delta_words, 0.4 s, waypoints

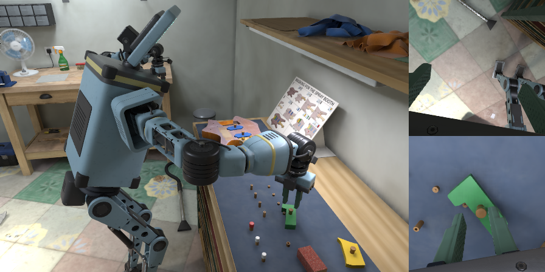R 275 633 738, 0 100 -1, 78 -1 -63, 29. L -270 521 1644, 1 100 1, 50 0 -87, 110. Base. Camera 711, -1 46 89, 100 2 0

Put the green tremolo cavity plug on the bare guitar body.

R down 1 away 1 tipaway 0 L up 1 B500499499
